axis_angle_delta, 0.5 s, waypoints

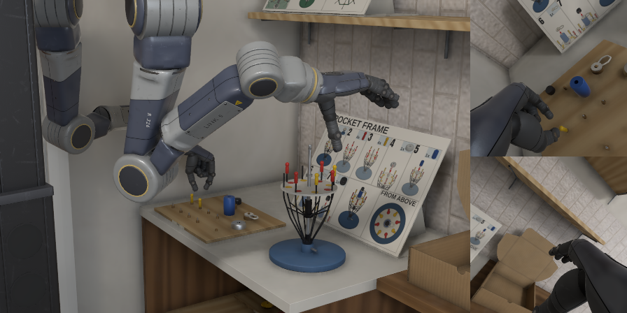R 380 -358 377, 57 -10 -82, 81 -13 58, 96, tips 15 -12 123, 21 106 124, 4 106 125, -13 107 122, -28 104 102. L 531 334 76, 0 0 -100, -98 21 0, 7, tips 15 -31 124, 16 -62 125, 6 -43 74, -10 -40 66, -22 -39 59. Base. Camera -487 -1110 597, 60 76 -24, 78 -62 0

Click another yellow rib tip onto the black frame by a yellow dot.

right position: 0.0 0.0 0.0
left position: -0.1 0.0 -1.6; rotation: 0.84 -0.47 0.28 0.3; gripper: 0.7; thumb: 0.0 0.0 0.0; index: 0.0 0.0 0.0; middle: 0.0 0.0 0.0; ring: 0.0 0.0 0.0; little: 0.0 0.0 0.0
base: 0.0 0.0 0.0
